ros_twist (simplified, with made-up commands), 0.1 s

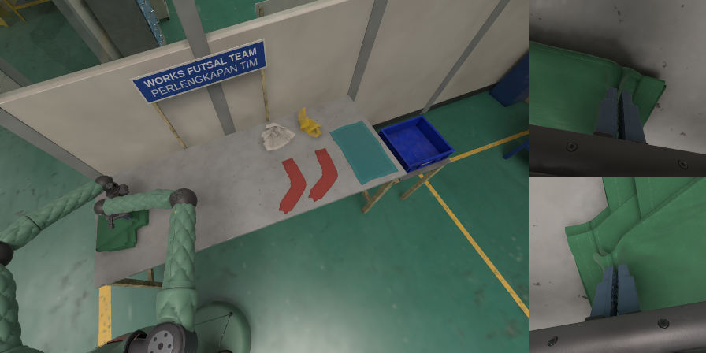R 811 117 891, 6 -1 -100, 1 100 -1, 4. L 950 115 891, 0 0 -100, 1 -100 0, 4. Base. Camera 93 -633 2160, 46 -8 -88, -33 -94 -9

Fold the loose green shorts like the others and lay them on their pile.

right_twist: {linear: {x: 0.018, y: -0.003, z: -0.061}, angular: {x: 0.00, y: 0.00, z: 0.00}}
right_gripper: {position: 0.007}
left_twist: {linear: {x: -0.005, y: 0.000, z: -0.064}, angular: {x: 0.00, y: 0.00, z: 0.00}}
left_gripper: {position: 0.007}
cmd_vel: {linear: {x: 0.000, y: 0.000}, angular: {z: 0.00}}
